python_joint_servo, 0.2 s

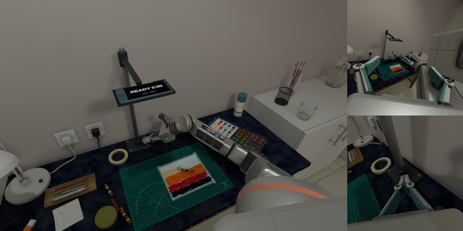R joints 13 52 17 89 -119 62 -50, 657 -611 784, 80 22 -56, 27 -96 1, 0. L joints 96 49 -16 132 -80 73 4, 327 100 1316, 11 -98 -18, -99 -13 10, 144. Torso joints 183. Camera 252 -23 1512, 30 -72 -62, -92 -38 0
right.servo_j([0.227, 0.911, 0.289, 1.558, -2.069, 1.079, -0.868])
right.gripper.move(0.000)
left.servo_j([1.684, 0.848, -0.278, 2.308, -1.396, 1.273, 0.068])
left.gripper.move(0.144)
torso.move(0.183)

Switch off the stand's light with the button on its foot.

right.servo_j([0.178, 0.946, 0.344, 1.611, -2.062, 1.110, -0.835])
right.gripper.move(0.015)
left.servo_j([1.693, 0.847, -0.277, 2.307, -1.395, 1.275, 0.072])
